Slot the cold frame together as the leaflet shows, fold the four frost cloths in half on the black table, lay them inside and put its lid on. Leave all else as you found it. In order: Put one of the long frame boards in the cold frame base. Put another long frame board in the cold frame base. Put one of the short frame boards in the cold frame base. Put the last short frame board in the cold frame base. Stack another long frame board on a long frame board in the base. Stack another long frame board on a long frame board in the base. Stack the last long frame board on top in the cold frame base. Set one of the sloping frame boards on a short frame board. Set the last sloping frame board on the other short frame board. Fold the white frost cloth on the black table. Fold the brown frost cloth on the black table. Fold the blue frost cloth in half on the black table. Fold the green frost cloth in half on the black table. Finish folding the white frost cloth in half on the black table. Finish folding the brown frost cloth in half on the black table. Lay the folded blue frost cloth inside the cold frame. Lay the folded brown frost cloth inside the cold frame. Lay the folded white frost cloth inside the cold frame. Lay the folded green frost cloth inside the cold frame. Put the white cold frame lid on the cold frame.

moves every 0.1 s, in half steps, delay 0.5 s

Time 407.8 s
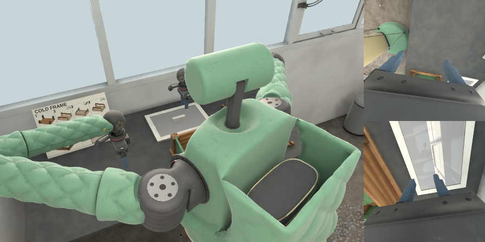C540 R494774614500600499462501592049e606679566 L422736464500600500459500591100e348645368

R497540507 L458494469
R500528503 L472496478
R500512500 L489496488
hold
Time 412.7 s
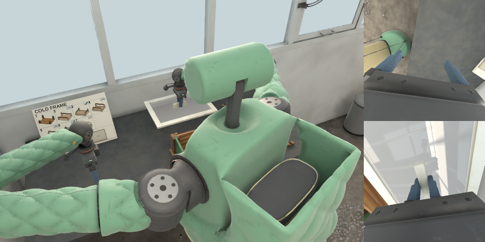C540 R490772618500600500463500593020e601679567 L399733448500600500457500590109e348646336

hold
hold
hold
hold
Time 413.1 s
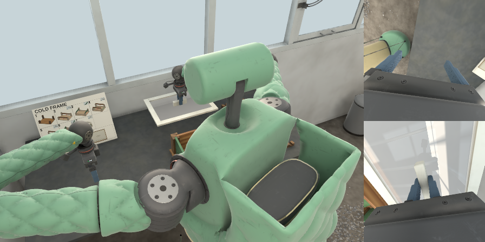C540 R490770617500600500462500593020e602677567 L399733448500600500457500590109e348646336

hold
R507488485
R514484472
R524476455
R532472445
R536470437503500500500
R538472436
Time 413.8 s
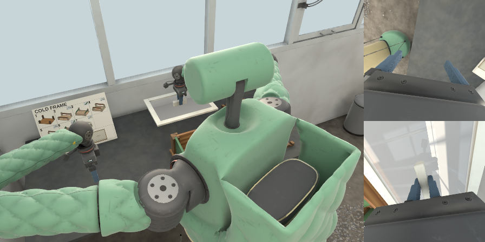C540 R490770617500600500462500593020e603677567 L399733448500600500457500590109e348646336

R536478434503500500500e535492490
R535484433501500502500e536492489
R537488431502500503500e533492488
R538492433504498502500
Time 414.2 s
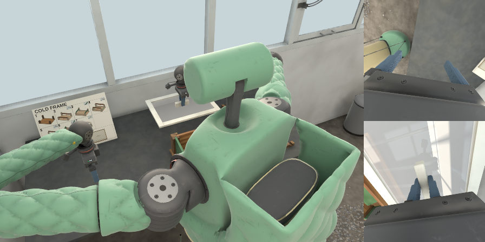C540 R495766608500600501463499593020e612675565 L399733448500600500457500590109e348646336

R538494433
R540498432503500500500
R540498432504500502500
R537498431504500502500
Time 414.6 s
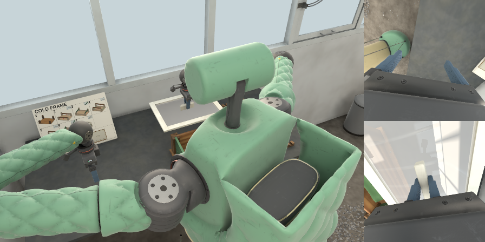C540 R502763594499600503463497593020e623673561 L399734448500600500457500590109e348646336

R538498433503500500500
R538498433503500500500
R538498430504500502500
R538498430504500502500e528492484
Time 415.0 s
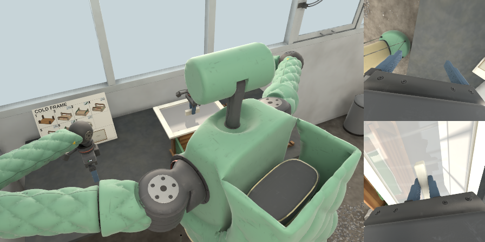C540 R510764581497600506463494593020e633672557 L399733448500600500457500590109e348646336

R540498432504498502500
R538496433504498502500
R538500430503500500500
R538498430503500500500
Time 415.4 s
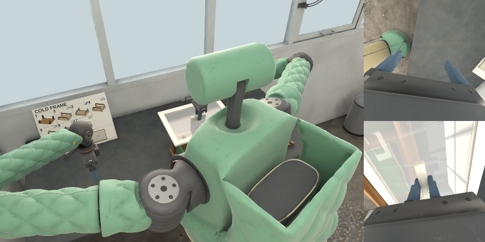C540 R518764567496600509463491592020e642672552 L399733448500600500457500590109e348646336

R536500434504500502500
R536504437504500502500
R526516451
R518526467
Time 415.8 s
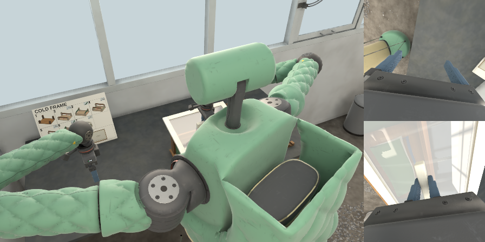C540 R526765554495599512462487592020e650670547 L399733448500600500457500590109e348646336

R507528483
R504526492
R500522497
R500516497503500500500
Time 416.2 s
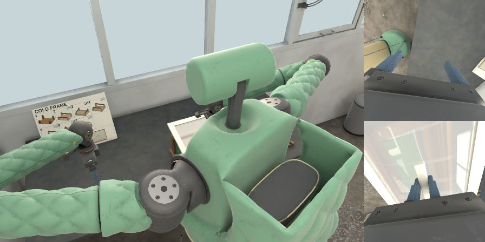C540 R533767541494599515463484591020e656670543 L399733448500600500457500590109e348646337

R502506496
hold
R500494497
hold
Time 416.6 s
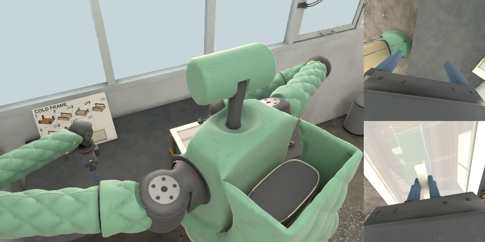C540 R535774538494599514463484591020e654672543 L399734448500600500457500590109e348646337

hold
hold
R499494498
hold
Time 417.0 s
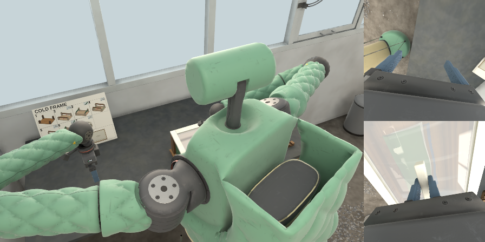C540 R535776538494599515463484591020e654673544 L399733448500600500457500590109e348646337

hold
R500494497
hold
hold
R500498497
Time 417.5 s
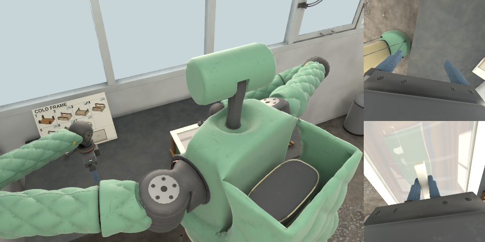C540 R535776538494599515463484591020e654673544 L399733448500600500457500590109e348646337

R500504497
R502506496
R502504496
R504502495
R503500493
R503500493
R501500494
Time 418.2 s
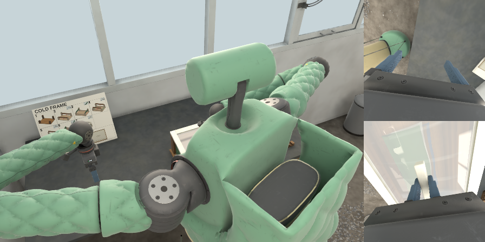C540 R535778538494599515463483591020e654673544 L399733448500600500457500590109e348646337

R501500494
hold
hold
hold
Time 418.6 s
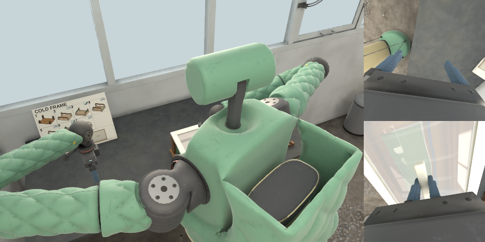C540 R535779538494599515463483591020e654673544 L399733448500600500457500590109e348646337

R500502497500500500510
R500500497500500500522
hold
R499494496500500500507
R501486494
R503474493500500500509
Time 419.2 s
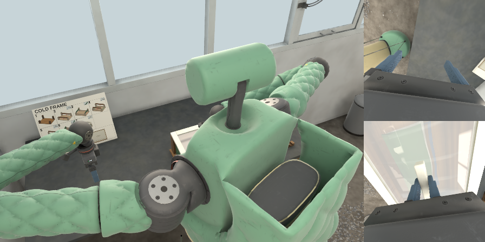C540 R535779538494599515463483591020e654674544 L399734448500600500457500590109e348646337

R504462492
R504456492500500500511
R504450492
R508446497500500500513
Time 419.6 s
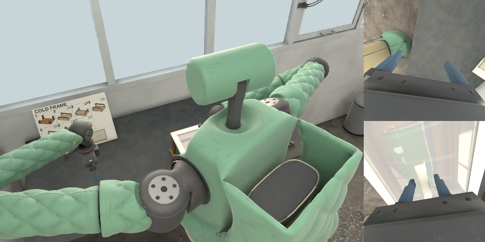C540 R535779538494599515463484591049e654673544 L399733448500600500457500590109e348646337

R519440509496500498500
R528434519493500497513
R536430529492500496500
R543430533492500496510
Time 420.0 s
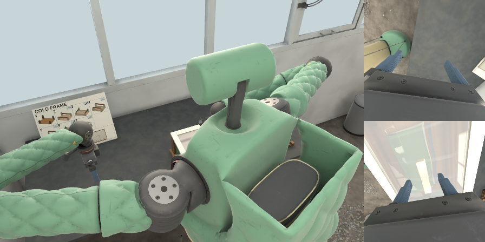C540 R536771536494599515463484591069e657671541 L399733448500600500457500590109e348646337

R547434535492500496500
R553440533492500496505
R561448533493500497500e543486454
R571456533495500496500e547490446 Le499506508
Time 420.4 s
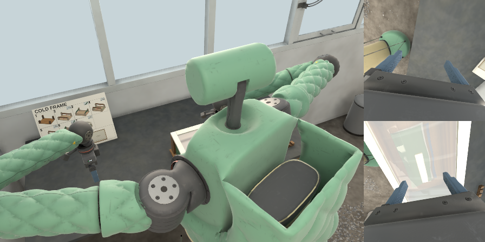C540 R539761538494599512462486592095e663667537 L399734448500600500457500590109e348646337

R578468530496500498500e547492442
R580472529e544488441
R582478525499500498500
R580478526498500497500
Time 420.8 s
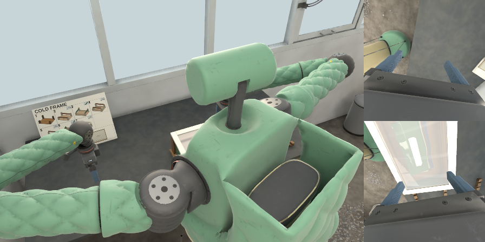C540 R551746547497600506462494592110e675660524 L399733448500600500457500590109e348646337

R582480525
R579478527497500500500e530492449
R575480525e525498452
R561482520499500498500
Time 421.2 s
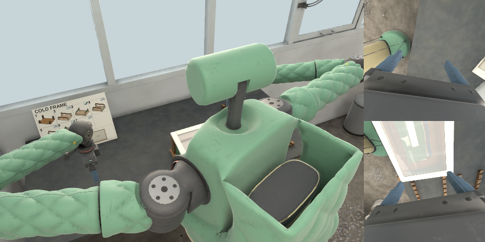C540 R567740553498600503462496592110e686657510 L399733448500600500457500590109e348647337

R547488513
R529490506
R514494502
hold
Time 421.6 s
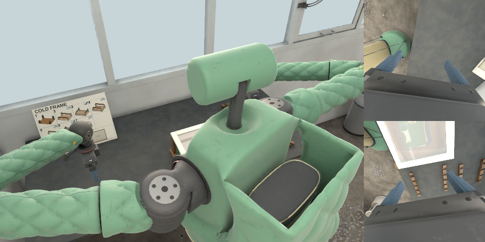C540 R584736559499600501462499592110e694655497 L399733448500600500457500590109e348646337

hold
R499496496
hold
hold
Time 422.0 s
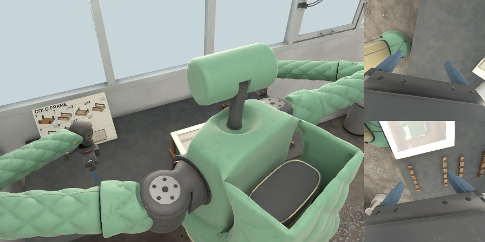C540 R593734562500600500462500592110e696654492 L399733448500600500457500590109e348647337

hold
R501496494
hold
hold
hold
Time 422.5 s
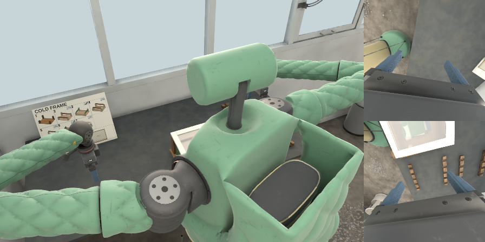C540 R593734562500600500462500592110e696654492 L399733448500600500457500590109e348647337

hold
hold
hold
hold
hold
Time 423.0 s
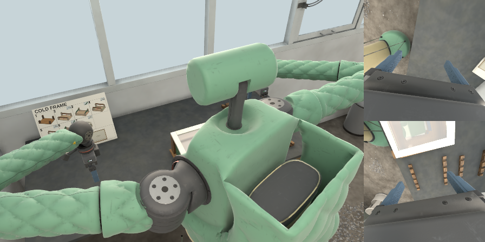C540 R593734562500600500462500592110e696654492 L399733448500600500457500590109e348647337

hold
hold
hold
hold
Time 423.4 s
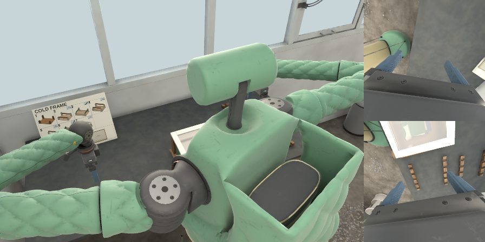C540 R593734562500600500462500592110e696654492 L399733448500600500457500590109e348647337

hold
hold
hold
hold
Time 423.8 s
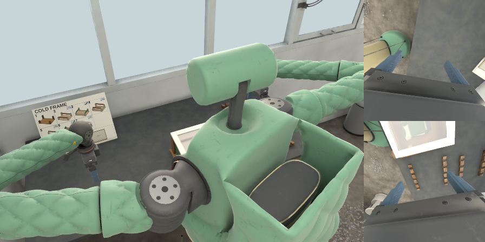C540 R593734562500600500462500592110e696654492 L399733448500600500457500590109e348647337

done
